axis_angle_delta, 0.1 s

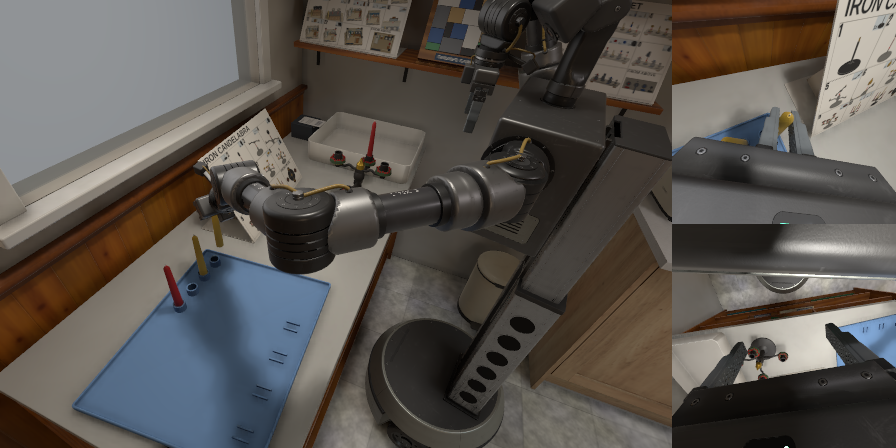R 210 15 462, 0 0 -100, -26 97 0, 110. L 695 417 192, 67 -22 -70, -31 -95 0, 14. Base. Camera 73 863 766, 37 -67 -64, -84 -54 8

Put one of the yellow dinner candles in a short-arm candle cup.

right position: 0.0 -0.1 0.0
left position: -0.6 -4.7 2.5; rotation: 0.20 0.23 -0.95 1.6; gripper: 0.7
base: 0.0 0.0 0.0
